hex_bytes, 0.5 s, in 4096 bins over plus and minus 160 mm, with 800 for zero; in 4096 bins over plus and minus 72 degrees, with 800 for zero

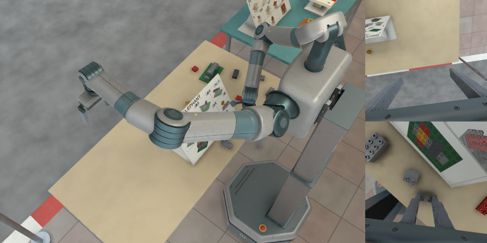R 286 1639 1048, 0 100 0, 2 0 100, 31. L -376 1083 762, -16 98 13, -63 0 -78, 128. Base. Camera 1658, -4 84 54, 100 4 0

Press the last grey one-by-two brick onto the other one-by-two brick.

890A6B4F88007FD73ED66800800800800800800000800800800
